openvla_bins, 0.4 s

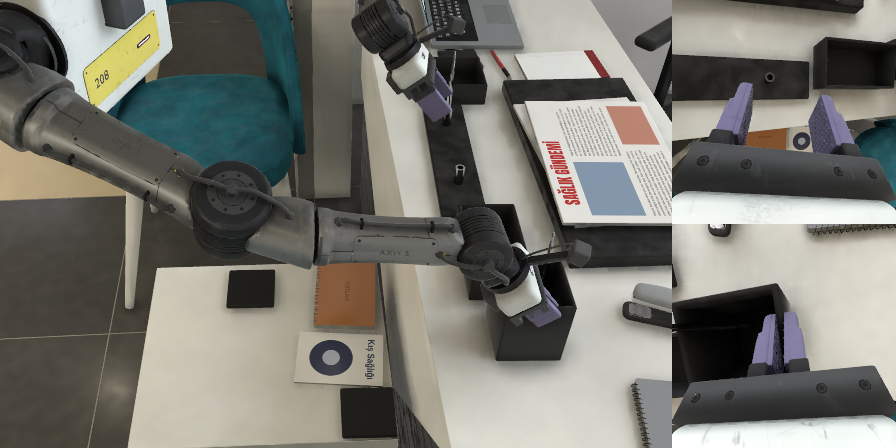R 297 125 1123, 62 57 53, 2 67 -74, 6. L 181 -214 1376, 62 68 38, -14 58 -80, 58. Base. Camera 1707, 1 -74 -67

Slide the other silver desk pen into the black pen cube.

128 128 128 128 128 128 0 113 78 185 140 104 131 158 128 128 128
